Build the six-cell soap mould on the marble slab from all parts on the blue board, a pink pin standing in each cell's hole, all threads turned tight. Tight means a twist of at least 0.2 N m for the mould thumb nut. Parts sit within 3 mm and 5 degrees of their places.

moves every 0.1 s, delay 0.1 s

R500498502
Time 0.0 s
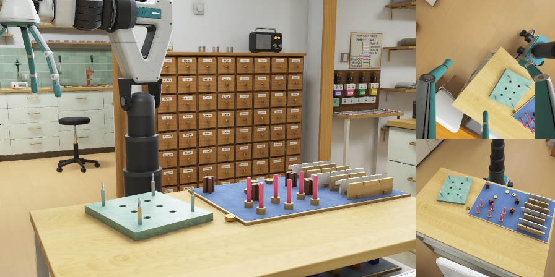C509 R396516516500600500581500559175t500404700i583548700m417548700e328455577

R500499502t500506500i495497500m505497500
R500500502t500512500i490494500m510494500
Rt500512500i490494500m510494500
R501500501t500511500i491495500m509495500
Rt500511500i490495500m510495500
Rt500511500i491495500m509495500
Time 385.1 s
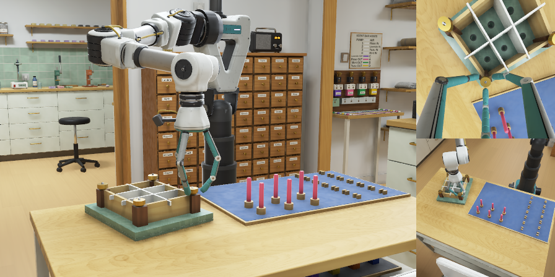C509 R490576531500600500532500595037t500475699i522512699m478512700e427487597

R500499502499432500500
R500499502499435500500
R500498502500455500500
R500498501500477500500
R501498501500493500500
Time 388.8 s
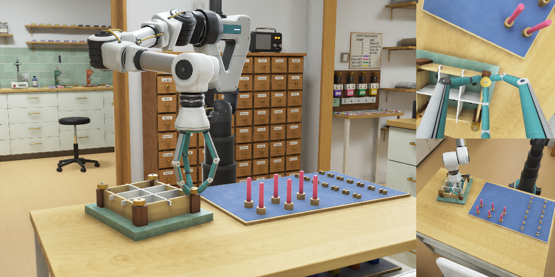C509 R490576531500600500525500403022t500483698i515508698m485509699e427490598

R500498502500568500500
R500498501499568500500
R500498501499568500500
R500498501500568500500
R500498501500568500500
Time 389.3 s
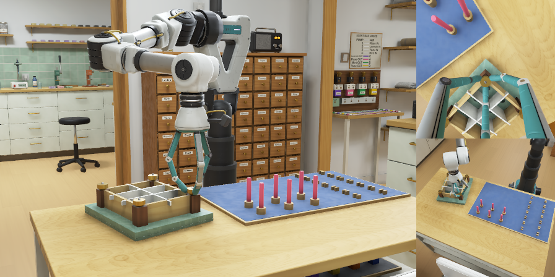C509 R490576531500600500430500429022t500483698i515508698m485508699e427491598

R500498501500568500500e501501500
R500498501500565500500
R500498501500546500500
hold
hold
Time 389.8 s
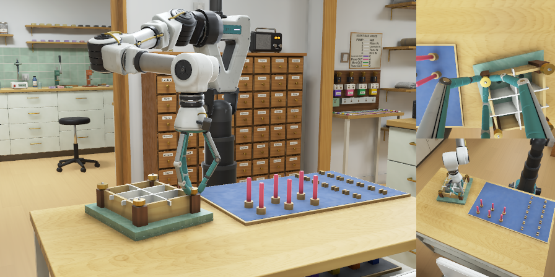C509 R490576531500600501400500510022t500483698i515508698m485508699e427492598

hold
hold
R500498502499496500500t500505498i491497497m509496497
R500498502499493500500t500501500i500500501m500500501
R500498502500491500500t500499500i501500500m499500500
R500498501500487500500t500498500i502500500m499501500
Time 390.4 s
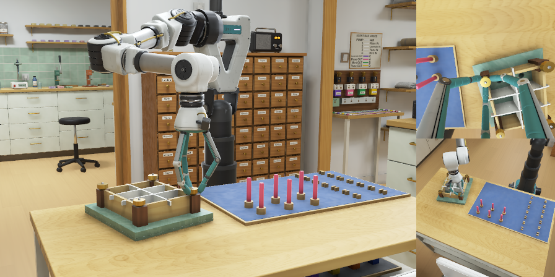C509 R490576531500600500400500509023t500482698i515509699m484509699e427492598

R501499501500471500500t500498500i502501499m499501499
R501499502500452500500t500498500i502501500m498502500
R500499502500438500500t500496500i504503500m496503500
R500498502500433500500
R500498501500431500500t500497500i503502500m497502500e501497499
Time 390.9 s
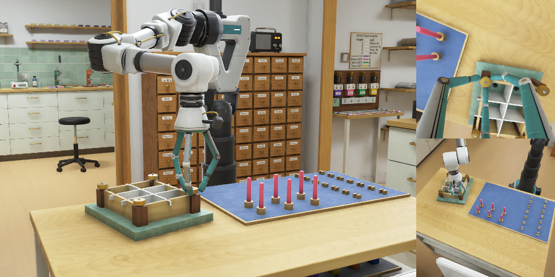C509 R490576531500600500409500459030t500478699i518510699m481511699e427492598

R500498501500431500500t500498501i502501501
R500498501500431500500
R500499502500431500500
R500499502499431500500e499495499
R501499502499431500500
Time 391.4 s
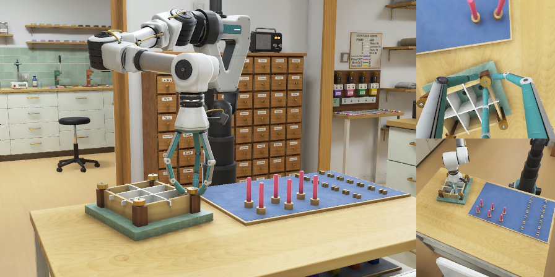C509 R490576531500600500490500401038t500475700i522513700m478512699e427491598

R501498501500432500500
R501498501500432500500
R500498501500432500500
R500498502500431500500
R500498502500431500500
